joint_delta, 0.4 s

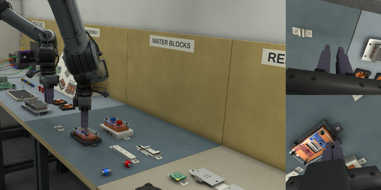R joints 18 1 -57 68 -53 -71 -48, 309 57 49, -1 0 -100, 42 91 0, 7. L joints 17 59 -65 111 -57 -42 120, 250 286 103, 0 -1 -100, 0 100 -1, 18. Torso joints 645. Base. Camera -278 -1084 505, 59 76 -25, 79 -61 3

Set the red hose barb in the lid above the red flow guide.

R409489578548715426774493 L500498500499500499500500 B500500500
